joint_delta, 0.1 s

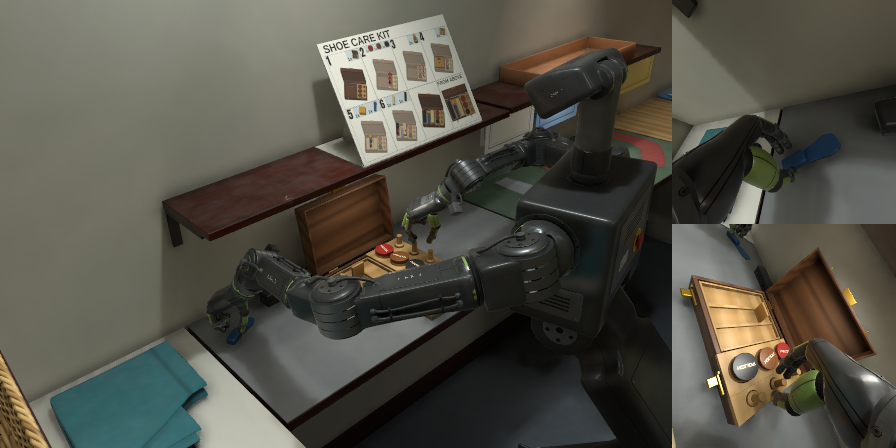R joints 73 47 -81 129 41 -80 55, 442 -128 110, 9 -14 -99, 92 40 3, 24, tips 15 27 125, 24 66 126, 7 66 126, -10 40 66, -21 39 60. L joints 76 39 -86 60 54 -54 53, 673 342 37, 0 0 -100, -94 -34 0, 26, tips 15 -27 125, 24 -67 125, 6 -68 125, -10 -40 66, -21 -39 60. Torso joints 392. Base. Camera -245 1056 913, 56 -68 -48, -79 -60 -6

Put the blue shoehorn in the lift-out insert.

R499568507524548556420499t500500500i500500500m500501500r500500500l500500500 L500499500499500500500499t500500500i500500500m500500500r500500500l500500499
